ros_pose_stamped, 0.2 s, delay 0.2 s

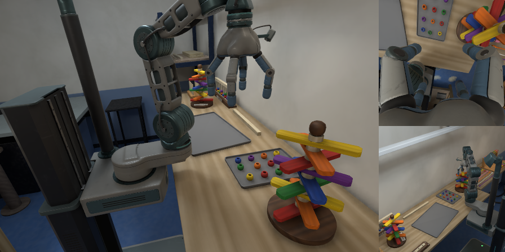R 398 -134 343, 0 0 -100, -56 -83 0, 128, tips 0 -73 158, 74 0 158, 0 73 158, -73 0 158. Base. Camera 178 -643 498, 14 90 -42, 98 -19 -8
pose: {position: {x: 0.3981, y: -0.1336, z: 0.3430}, orientation: {x: -0.956, y: 0.293, z: 0.001, w: 0.001}}
gripper: {position: 0.1275}
thumb: {thumb_x: 0.0000, thumb_y: -0.0732, thumb_z: 0.1579}
index: {index_x: 0.0736, index_y: 0.0000, index_z: 0.1579}
middle: {middle_x: 0.0000, middle_y: 0.0733, middle_z: 0.1576}
ring: {ring_x: -0.0734, ring_y: 0.0000, ring_z: 0.1577}
base: {forward: 0.0000, left: 0.0000, turn_left: 0.000}

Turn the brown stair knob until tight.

finished: true
